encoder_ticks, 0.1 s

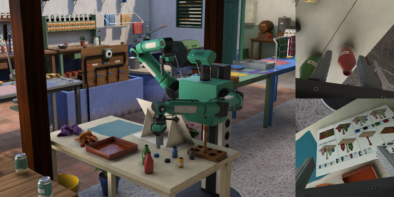R joints 154 39 -98 114 -29 100 -86, 304 -135 441, -4 1 -100, 30 96 -1, 110. L joints 97 21 -89 49 92 -97 -38, 784 220 163, -1 1 -100, 91 41 0, 45. Torso joints 520. Base. Camera 2233 1486 887, -71 -66 -24, -68 73 -1
3801,2490,933,3344,1717,3186,1073,110,3154,2284,1033,2602,3100,940,1620,45,520,0,0,2048

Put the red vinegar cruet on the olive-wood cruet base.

3800,2490,932,3344,1716,3186,1073,110,3153,2273,1033,2586,3098,941,1615,45,520,0,0,2048
